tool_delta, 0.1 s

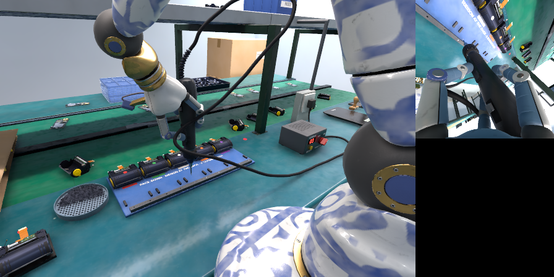R -44 215 507, 39 81 44, 42 -59 69, 36, tips 0 -32 145, 19 12 148, -21 11 148. Base. Camera 399, 1 44 90, 100 -3 0

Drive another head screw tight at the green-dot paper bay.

R490497503500498501485t500510498i483489491m518491491 B500500500
